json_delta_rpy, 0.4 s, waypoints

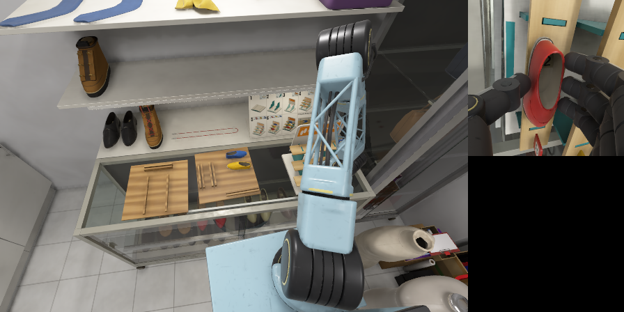R 489 -370 1006, 33 -4 -94, 94 5 33, 34, tips 0 -30 176, 30 27 178, 0 28 178, -30 27 178. Base. Head -12 53. Camera 12 188 1960, 59 -12 -80, -20 -98 0

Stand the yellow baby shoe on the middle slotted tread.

{"arm": {"position": {"x": -4.1, "y": -2.0, "z": 2.0}, "rotation": {"roll": 0.8, "pitch": -6.5, "yaw": -0.9}, "grip": 0.23, "thumb": {"thumb_x": 0.0, "thumb_y": -0.3, "thumb_z": -0.1}, "index": {"index_x": 0.0, "index_y": -0.3, "index_z": -0.1}, "middle": {"middle_x": 0.0, "middle_y": 0.1, "middle_z": -0.1}, "ring": {"ring_x": 0.0, "ring_y": -0.2, "ring_z": -0.1}}}
